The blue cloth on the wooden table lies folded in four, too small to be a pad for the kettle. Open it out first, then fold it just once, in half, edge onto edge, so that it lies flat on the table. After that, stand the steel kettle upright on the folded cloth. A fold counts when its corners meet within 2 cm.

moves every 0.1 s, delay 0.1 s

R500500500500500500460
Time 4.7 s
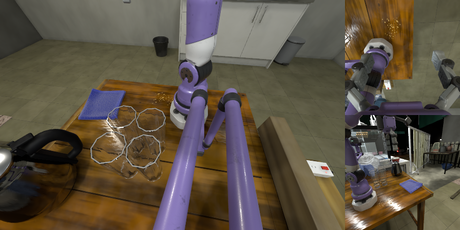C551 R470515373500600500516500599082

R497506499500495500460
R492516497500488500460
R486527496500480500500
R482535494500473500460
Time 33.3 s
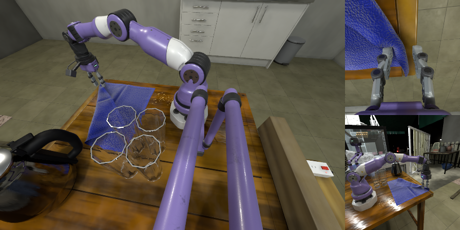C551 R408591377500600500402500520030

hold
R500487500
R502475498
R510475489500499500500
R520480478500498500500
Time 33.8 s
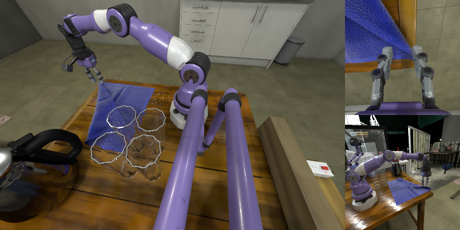C551 R409584376500600500402500520030

R528486469500497500500
R534491464499497499500
R536495462499497499500
R536496462499497499500
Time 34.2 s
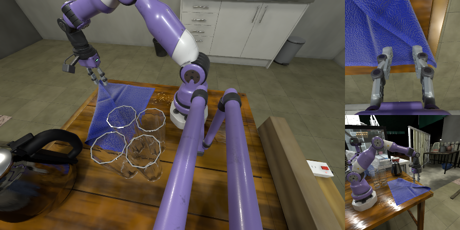C551 R422579362499600500401499516030

R536498462499497499500
R536500461500496499500
R536501461500496499500
R536503461499497499500
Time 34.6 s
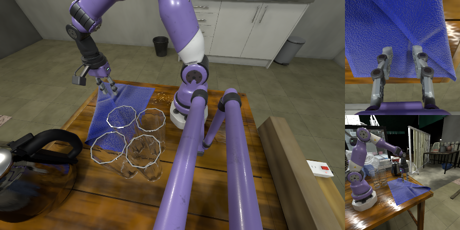C551 R438578345499600501401499511030

R535504462499497499500
R533505464499497499500
R527504471499497499500
R519503479
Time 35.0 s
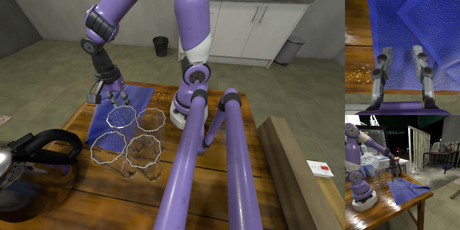C551 R453580329499600501400499506030

R510501489499499499500
hold
R501500499
hold
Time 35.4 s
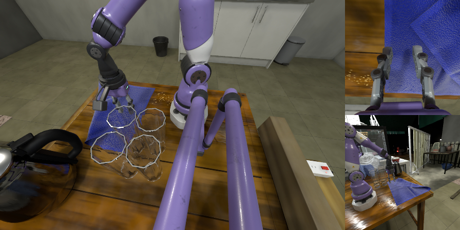C551 R457580325500600500400500505030

R499502499
R494509497500502500500
R489516495500505500500
R485520493500507500500
R484521493500507500500
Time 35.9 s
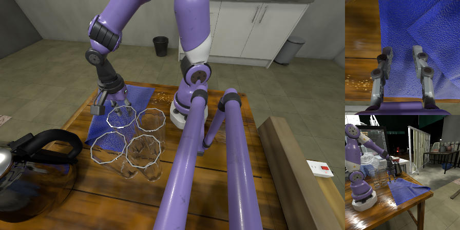C551 R454584324501600500400500509030

R489517495500505500500
R495511497
R498508499
R499506500499500501492
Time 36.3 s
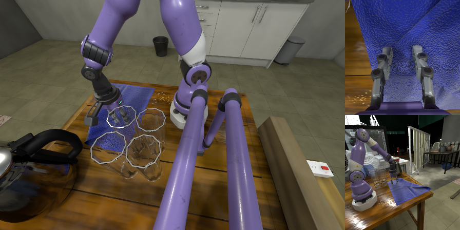C551 R449592321501600500401501516030

R498504500
R496501500500500500490
R495501501
R495501501
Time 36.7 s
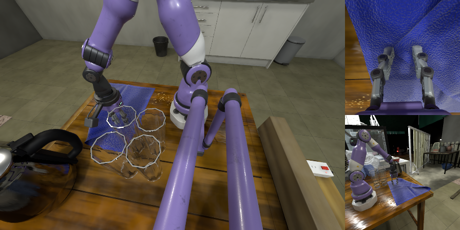C551 R448593321500600500401500516029

R495501501500500499490
R495501501500500500490
R498501501500500500494
R498500500500501500495
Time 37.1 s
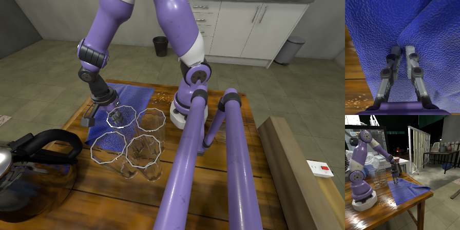C551 R446593322501600500401501516009

R497495500500501500495
R494489501500500500495
R493486502
R494487501
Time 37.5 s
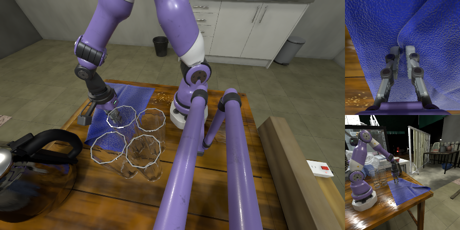C551 R445591322501600500401501516010

R497493500
R499498500
hold
hold
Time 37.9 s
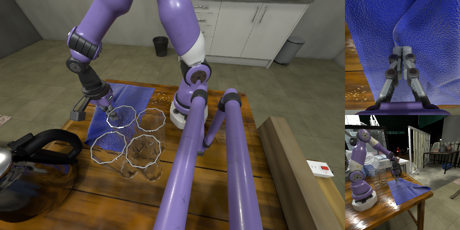C551 R443587322501600500401501516000

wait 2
R496487499500496501500
R491474498501491502500
R482468496501488503500
R473466494501487503500
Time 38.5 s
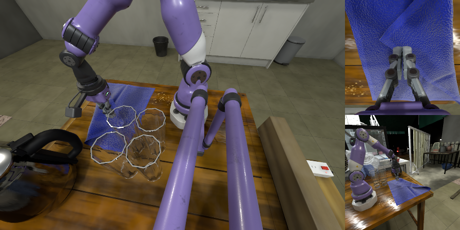C551 R441581322499600500400499510000

R465471491501486503500
R459479489500486503500
R456488489500487504500
R454496489500488504500
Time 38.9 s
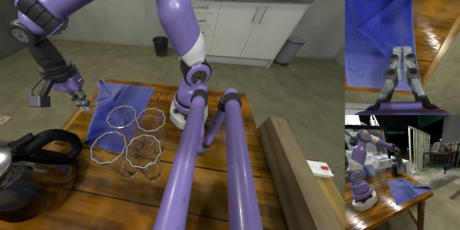C551 R426569318495600500401495489000

R454505489500488504500
R455512489501488504500
R457519489501488504500
R460526489500487504500
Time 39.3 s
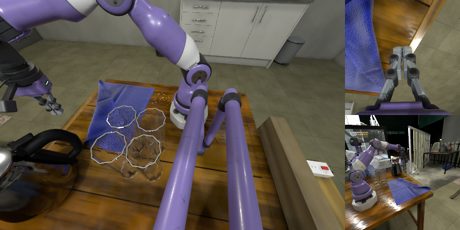C551 R406570314490600500405491471000

R466534491500487504500
R473538494500487505500
R481535495500488504500
R488528497500491503530
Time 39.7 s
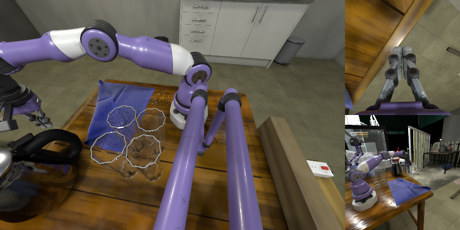C551 R392584310486599498413486453000

R494516499500495502500
R498506499
R499501499500500501500
hold
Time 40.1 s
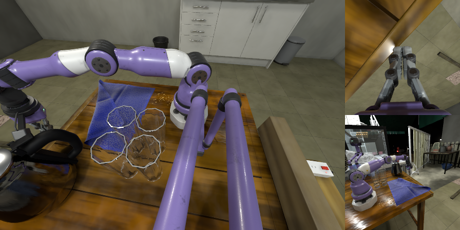C551 R389591309484599497418485445000

hold
hold
hold
hold
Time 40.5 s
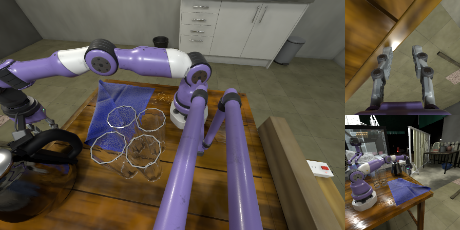C551 R389591309483598497418484446030

hold
R503488501
R506476502500501500500
R514475503499508499500
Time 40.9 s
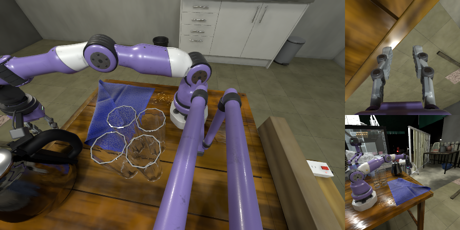C551 R390588309483598497418484446030

R524481504498516497500
R532487506497523496500
R538492508497529496500
R541495508497532495500
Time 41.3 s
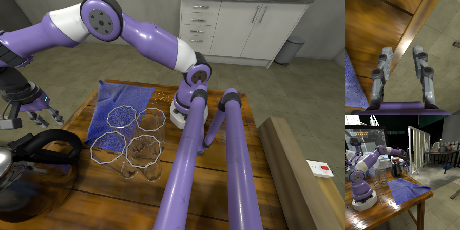C551 R401580311485599498405485471030

R541497508497532495500
R541499508497532495500
R542500508497532495500
R541502508498532495500
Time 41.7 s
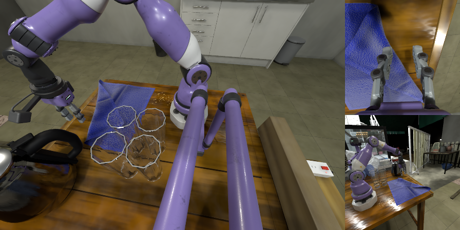C551 R419579315490600499402491520030

R541503508499532495500
R541504508499532495500
R540505508499531495500
R534505507500527495500
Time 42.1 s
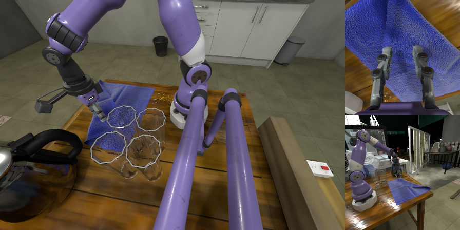C551 R437580319496600500423497563030

R526504506500522496500
R515503503500512498500
R505501501500504499500
hold
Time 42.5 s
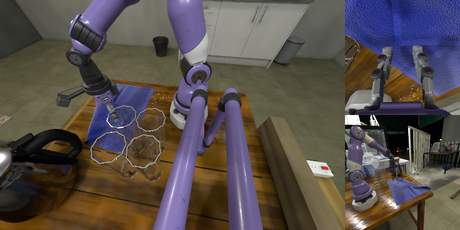C551 R447581321499600500442500581030

hold
R497513498
R494524496
R494523496
